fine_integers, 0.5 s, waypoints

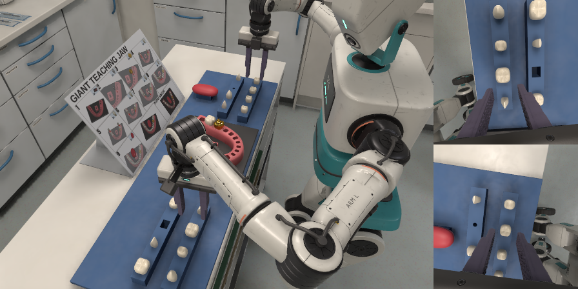R 358 -273 117, 1 0 -100, -99 13 -1, 41. L 443 333 102, 0 -1 -100, 100 -5 0, 46. Base. Camera 298 786 799, 13 -70 -70, -98 -19 0
35833,-27289,11654,-20680,23592,-68,4072,44266,33327,10166,22671,21648,-112,4552,0,0,0

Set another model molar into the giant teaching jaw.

35852,-27309,11635,-20687,23599,-82,4072,44087,35741,5858,23619,20737,-48,4552,-4,-8,0
